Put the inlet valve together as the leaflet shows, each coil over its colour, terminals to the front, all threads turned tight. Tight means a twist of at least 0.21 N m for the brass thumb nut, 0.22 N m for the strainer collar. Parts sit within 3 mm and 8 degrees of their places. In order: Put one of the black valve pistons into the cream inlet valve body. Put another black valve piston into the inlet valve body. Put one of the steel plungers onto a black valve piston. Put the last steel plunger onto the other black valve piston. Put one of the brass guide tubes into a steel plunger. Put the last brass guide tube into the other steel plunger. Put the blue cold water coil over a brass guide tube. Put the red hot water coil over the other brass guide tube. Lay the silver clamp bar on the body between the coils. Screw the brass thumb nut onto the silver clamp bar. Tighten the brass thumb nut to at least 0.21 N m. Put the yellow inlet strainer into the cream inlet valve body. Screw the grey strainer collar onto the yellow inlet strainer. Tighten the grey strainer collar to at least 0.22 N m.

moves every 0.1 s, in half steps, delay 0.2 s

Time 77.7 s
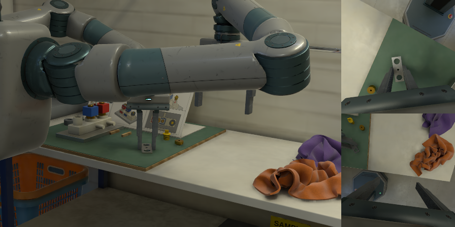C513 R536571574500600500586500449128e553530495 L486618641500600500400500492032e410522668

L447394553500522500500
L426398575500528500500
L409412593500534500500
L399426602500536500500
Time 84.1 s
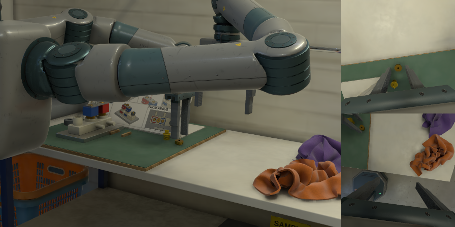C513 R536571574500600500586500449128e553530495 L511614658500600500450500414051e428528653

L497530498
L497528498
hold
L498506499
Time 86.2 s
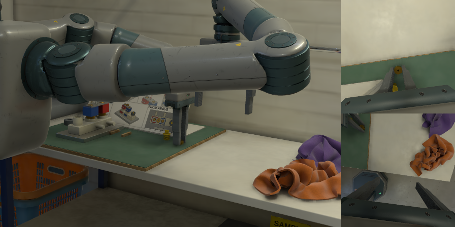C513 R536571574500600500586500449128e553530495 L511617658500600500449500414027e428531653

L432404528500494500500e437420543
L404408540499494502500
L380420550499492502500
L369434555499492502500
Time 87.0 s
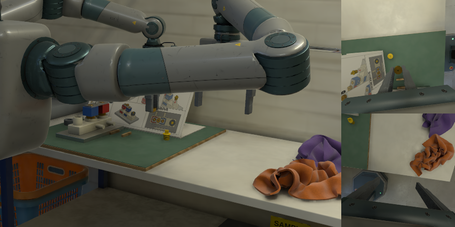C513 R536571574500600500586500449128e553530495 L479592672501600501456501410027e395506672

L356480561499492502500
L359486559499492502500
L374492553499492502500
L396498543499492502500
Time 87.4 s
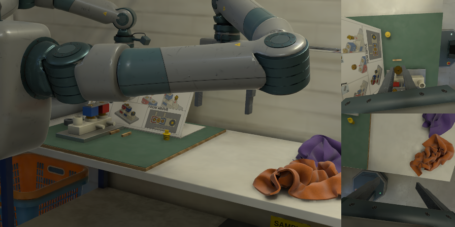C513 R536571574500600500586500449128e553530495 L455589683501600501461501408027e371501680

L428502531
L454504518
L476502510
hold
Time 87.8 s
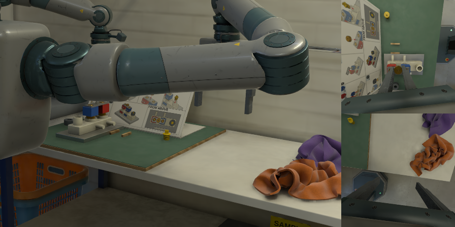C513 R536571574500600500586500449128e553530495 L441589689500600500464500407027e358501682

L495498502
hold
hold
hold
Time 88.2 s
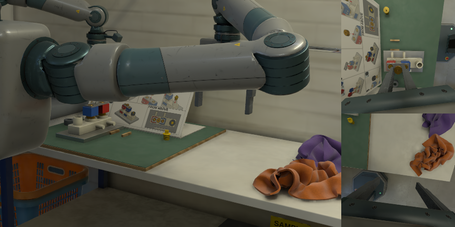C513 R536571574500600500586500449128e553530495 L440589690500600500464500407027e357501683

L498502499
L498504499
L498508499
L497508498
L497510498
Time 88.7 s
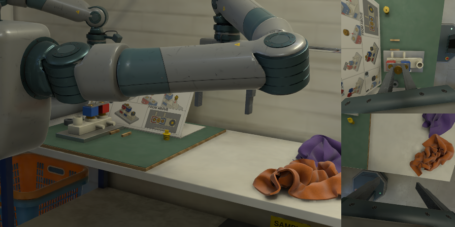C513 R536571574500600500586500449128e553530495 L440590690500600500464500407027e357502683

L496510500
L497510501
L497510501
L498510499
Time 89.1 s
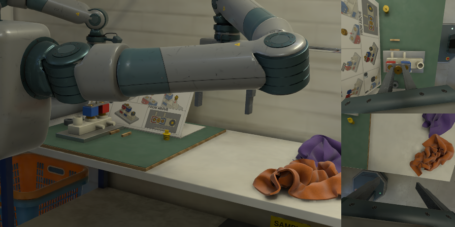C513 R536571574500600500586500449128e553530495 L440592690500600500464500407027e357503683

L497510498
hold
hold
L497500498500548500500e503510504
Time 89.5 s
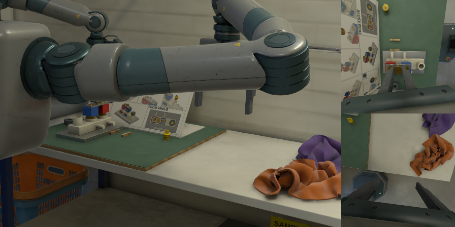C513 R536571574500600500586500449128e553530495 L440594690500600500464500407027e357504683

L497500498500596500500
L497500498500634500500
L497500498500644500500
L497500498500646500500e496532511
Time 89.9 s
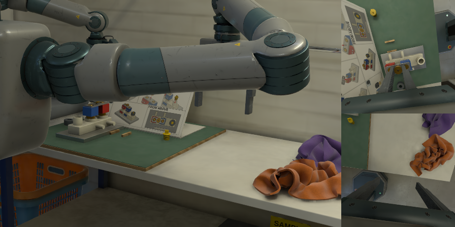C513 R536571574500600500586500449128e553530495 L440594690500600500428500431027e357506684

L496500500500646500500
L496500500500646500500
L496500500500646500500
L496500500500644500500e501526507
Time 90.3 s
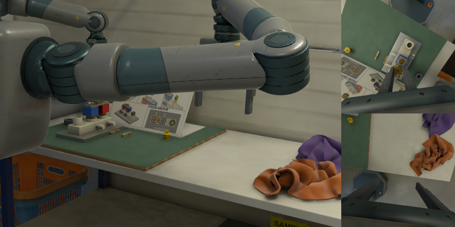C513 R536571574500600500586500449128e553530495 L440594690500600500401500511027e355511686

L496500500500642500500
L496500500500640500500
L496500500500638500500
L496500500500638500500e502522505
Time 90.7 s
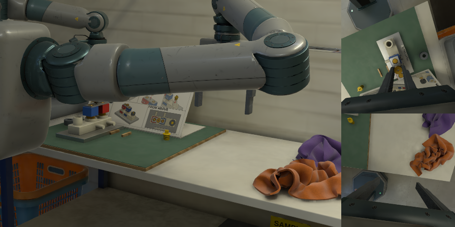C513 R536571574500600500586500449128e553530495 L439594690500600500444500583027e355516688

L496500500500638500500
L496500500500638500500
L496500500500638500500
L496500500500640500500e503518504
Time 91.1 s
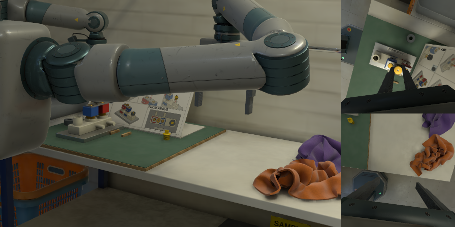C513 R536571574500600500586500449128e553530495 L439594690500600500533500594027e354519689

L496500500500640500500
L497500498500640500500
L497500498500638500500
L497500498500638500500e501516503
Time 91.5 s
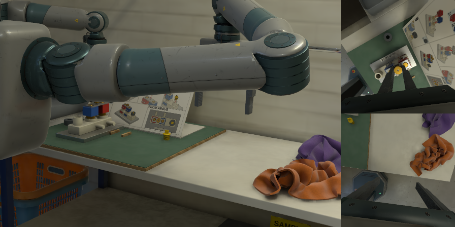C513 R536571574500600500586500449128e553530495 L439594690500600500588500547027e354522689

L497500498500638500500
L497500498500638500500
L497500498500638500500
L497500498500640500500e503514502
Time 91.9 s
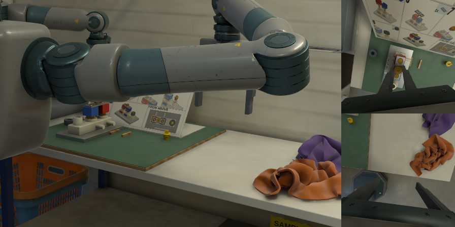C513 R536571574500600500586500449128e553530495 L440594690500600500590500457027e354525690

L497500498500640500500
L497500498500628500500
L497500498500588500500
hold
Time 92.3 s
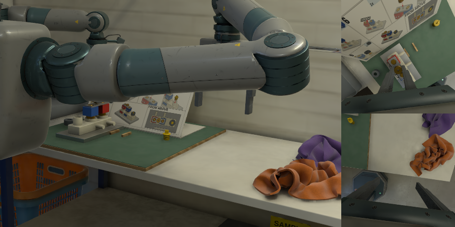C513 R536571574500600500586500449128e553530495 L440594690500600500532500405027e354527690

hold
hold
hold
L496500500500500500511
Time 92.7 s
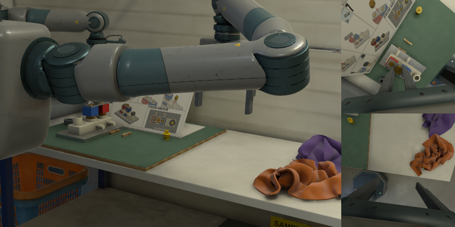C513 R536571574500600500586500449128e553530495 L440594690500600500521500402027e354528690

hold
hold
hold
L499498497500488500500
L499496497500448500500
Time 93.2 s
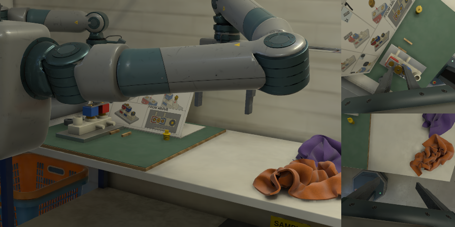C513 R536571574500600500586500449128e553530495 L439594690500600500521500402038e354528690

L497496498500404500500e501488498
L496496500500374500500
L496498500501364498500
L497498501501362498500e499484497
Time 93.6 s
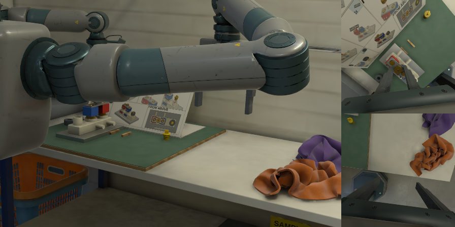C513 R536571574500600500586500449128e553530495 L439594690500600500554500416038e354527690

L498498499500362500500
L498498499498362499500
L498498499498360499500
L497498501500360500500
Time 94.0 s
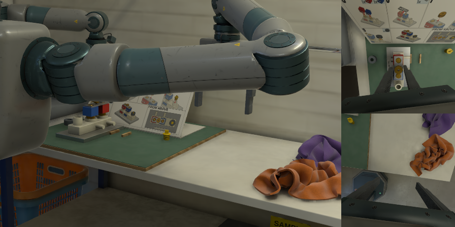C513 R536571574500600500586500449128e553530495 L439594690500600500598500483038e354524689

L498498499500360500500e505480496
L498498499500362500500
L497498498501362498500
L497498498501362498500
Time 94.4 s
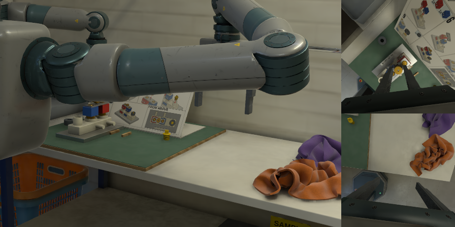C513 R536571574500600500586500449128e553530495 L440594690500600500579500562038e355521689

L497498498500360500500
L498498499500360500500e505484496
L498498499500360500500
L498498499500362500500e506476494
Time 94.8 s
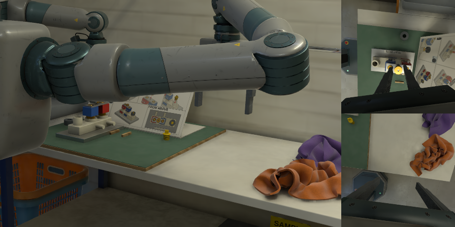C513 R536571574500600500586500449128e553530495 L439594690500600500496500600038e355518688

L498498499500362500500
L497498501500362500500
L498498499501360498500
L497498501500360500500e507476492
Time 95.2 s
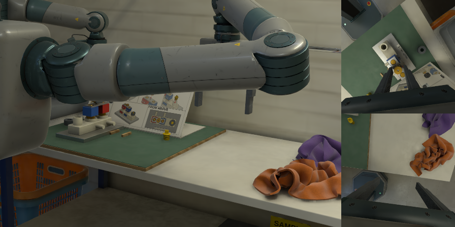C513 R536571574500600500586500449128e553530495 L439594690500600500423500564038e355514687

L498498499500358500500
L498498499500356500500
L497500498500356500500
L496498500500354500500e510474490
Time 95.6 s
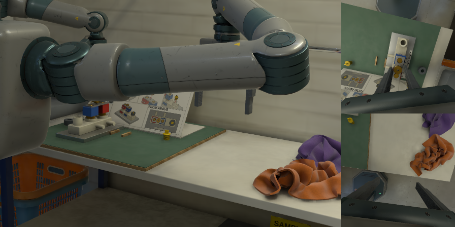C513 R536571574500600500586500449128e553530495 L440594690500600500401500484038e356510686

L496498500500354500500
L497498501500364500462
L498498499500408500500
L498498499500454500500
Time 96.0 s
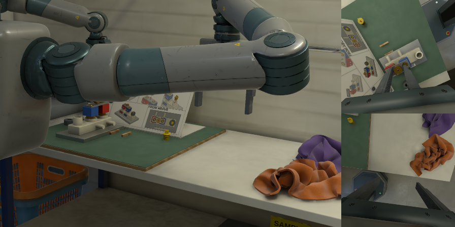C513 R536571574500600500586500449128e553530495 L439594690500600500440500420038e357505684

hold
hold
hold
L498498499500550500500
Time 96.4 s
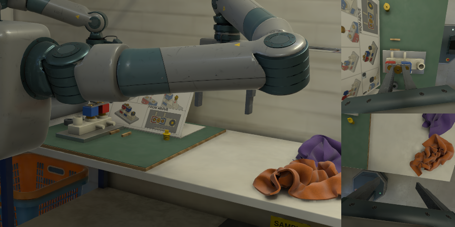C513 R536571574500600500586500449128e553530495 L439594690500600500467500406027e357504684

L498498499500598500500e498520508
L498498499500634500500
L497498498500644500500
L497498498500646500500
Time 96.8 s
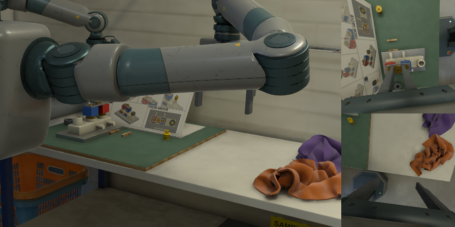C513 R536571574500600500586500449128e553530495 L439594690500600500437500423027e357506685

L497498498500646500500
L497498498500644500500e498526508
L497498498500642500500
L497498498500640500500
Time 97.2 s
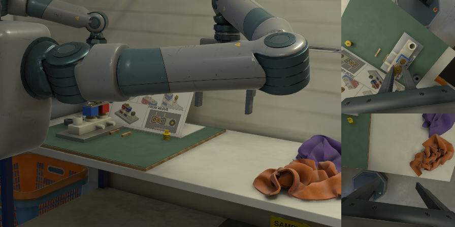C513 R536571574500600500586500449128e553530495 L440594690500600500400500510027e355512686

L495498497500640500500
L495498497500640500500e501526507
L495498497500640500500
L495498497500640500500
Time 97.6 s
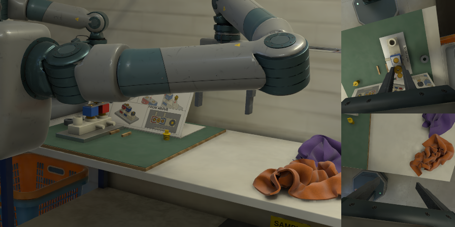C513 R536571574500600500586500449128e553530495 L440594690500600500433500574027e355516688

L494498499500638500500e504520505
L494498499500638500500
L494498499500638500500
L494498499500640500500
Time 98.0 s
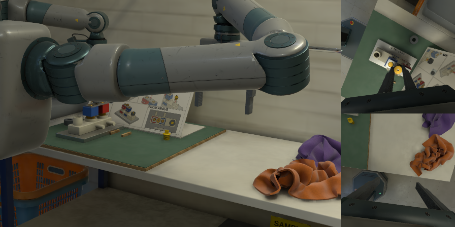C513 R536571574500600500586500449128e553530495 L440594690500600500521500598027e354519689

L496500500500640500500e501514503
L496500500500640500500
L496500500500638500500
L495500502500638500500
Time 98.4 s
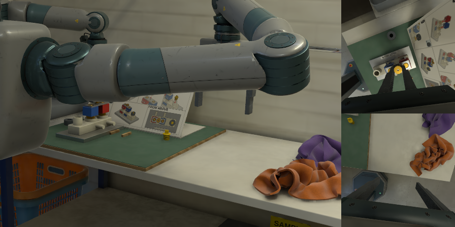C513 R536571574500600500586500449128e553530495 L440594690500600500587500549027e354522689

L495500502501640498500
L495500502501640498500e501516503
L497500501501640498500
L497500501500638500500
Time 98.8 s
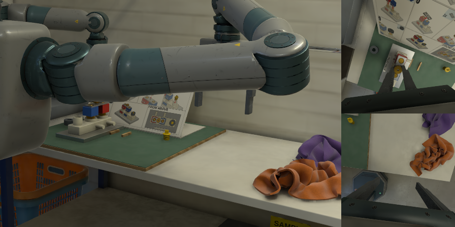C513 R536571574500600500586500449128e553530495 L440594690500600500598500478027e354526690

L497500501500638500500
L497500501500632500500e503514502
L497500501500594500500
hold
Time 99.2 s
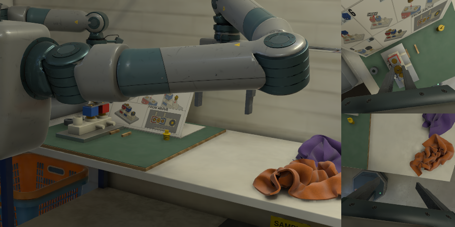C513 R536571574500600500586500449128e553530495 L439594690500600500550500413026e354528690

hold
hold
hold
L498500499500500500511
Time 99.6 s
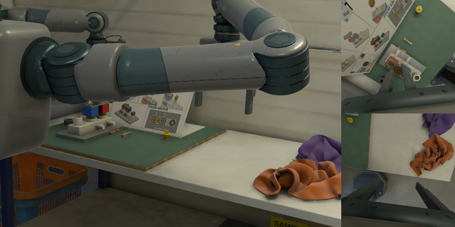C513 R536571574500600500586500449128e553530495 L439594690500600500521500402026e354528690

hold
L498498499
hold
L498496499501492498500
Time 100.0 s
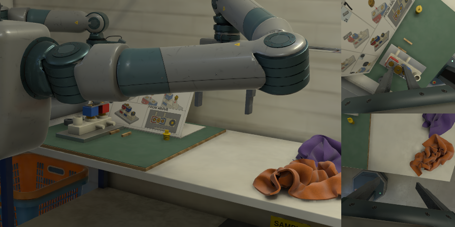C513 R536571574500600500586500449128e553530495 L439594690500600500521500402037e354528690

L498498499501454498500
L498498499500410500500
L497498498500376500500e504486497
L497498498500364500500
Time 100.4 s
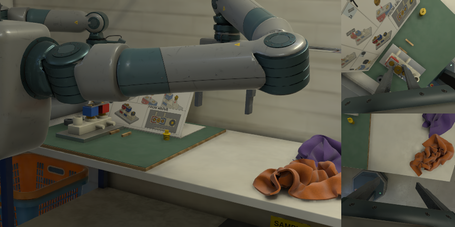C513 R536571574500600500586500449128e553530495 L439594690500600500551500414038e354528690

L496498500500362500500
L497498501498362499500
L497498501498360499500e504486497
L498498499500360500500
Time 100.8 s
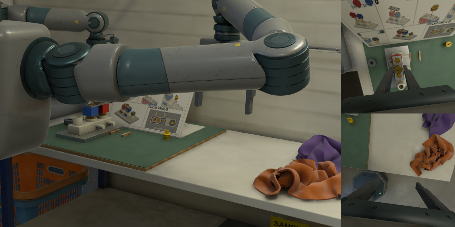C513 R536571574500600500586500449128e553530495 L439594690500600500595500470038e354525690

L498498499500360500500
L498498499500362500500
L498498499501362498500e502484497
L497498498501362498500
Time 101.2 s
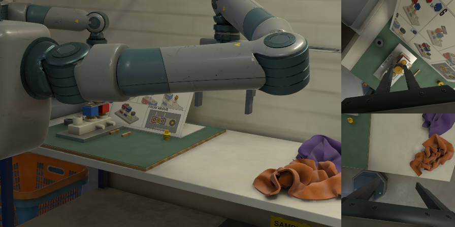C513 R536571574500600500586500449128e553530495 L440594690500600500580500560038e354523689

L497498498500360500500
L498498499500360500500
L497498501500360500500e505482496
L498498499500362500500
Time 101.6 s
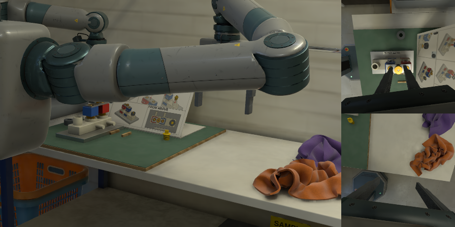C513 R536571574500600500586500449128e553530495 L439594690500600500509500600038e354520689

L497498498500362500500
L498498499500362500500e506478494
L497500501500360500500
L498498499501360498500
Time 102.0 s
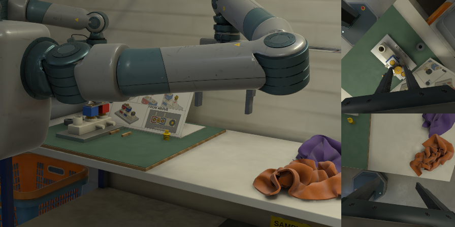C513 R536571574500600500586500449128e553530495 L439594690500600500440500580038e355516688

L497498498500360500500
L497498498500360500500e507476492
L497498501500356500500
L498498499500354500500
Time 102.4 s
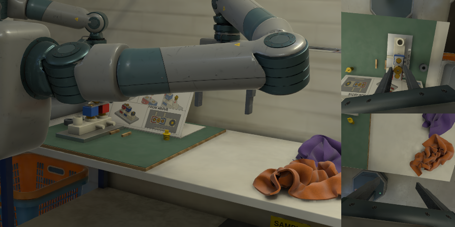C513 R536571574500600500586500449128e553530495 L439594690500600500400500498038e355512687

L498498499500354500500
L498498499500354500500e511470488
L497498501500362500463
L497496501500404500500
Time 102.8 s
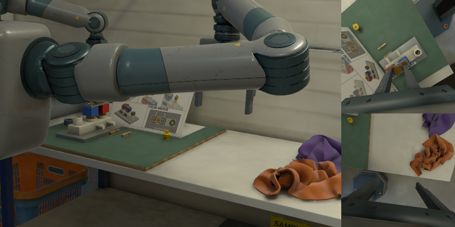C513 R536571574500600500586500449128e553530495 L439594690500600500438500421032e356507685

L497498498500450500500
hold
hold
hold
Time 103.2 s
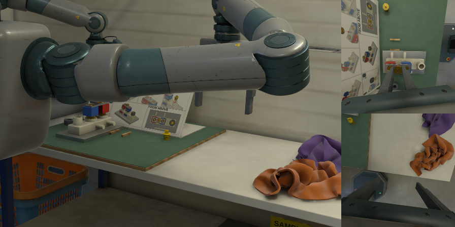C513 R536571574500600500586500449128e553530495 L439594690500600500466500406027e357504684

hold
L497498498500548500500
L497498498500598500500
L497498498500636500500
L497498498500646500500e499530511
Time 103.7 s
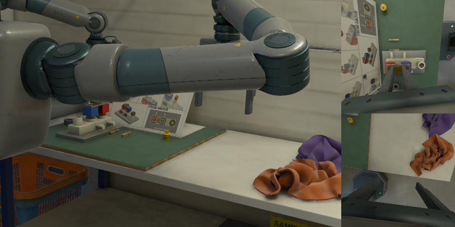C513 R536571574500600500586500449128e553530495 L439594690500600500445500416027e357506684

L497498498500648500500
L497498498500646500500
L497498498500644500500
L497498498500642500500
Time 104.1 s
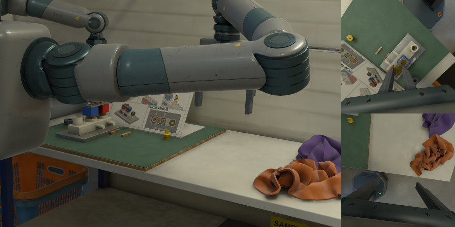C513 R536571574500600500586500449128e553530495 L440594690500600500401500488027e356511686

L497498498500642500500e501524507
L497498498500642500500
L497498498500642500500
L497498498500640500500
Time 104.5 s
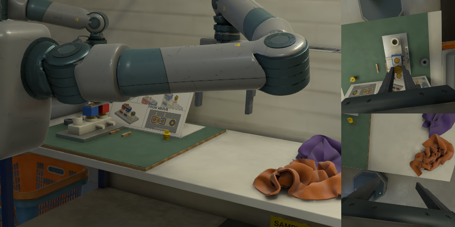C513 R536571574500600500586500449128e553530495 L440594690500600500433500574027e355515687

L497498498500640500500e497522505
L496498500500640500500
L496498500500640500500
L496498500500640500500
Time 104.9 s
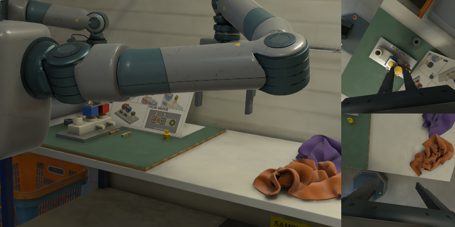C513 R536571574500600500586500449128e553530495 L440594690500600500500500600027e355519688

L496500500500640500500e503518504
L496500500500640500500
L496500500500640500500
L496500500500638500500
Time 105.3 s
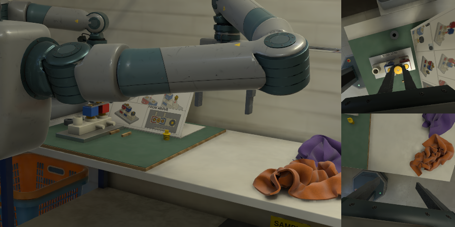C513 R536571574500600500586500449128e553530495 L440594690500600500575500566027e354522689

L496500500500638500500e501516503
L496500500500640500500
L496500500500640500500
L496500500500640500500
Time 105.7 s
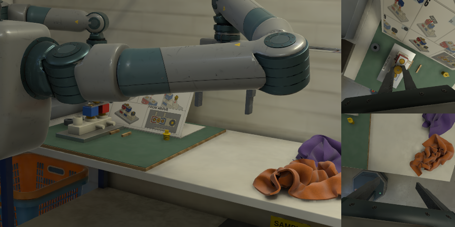C513 R536571574500600500586500449128e553530495 L440594690500600500598500478027e354525690

L497500501500638500500e502510501
L497500501500638500500
L497500501500632500500
L497500501500594500500
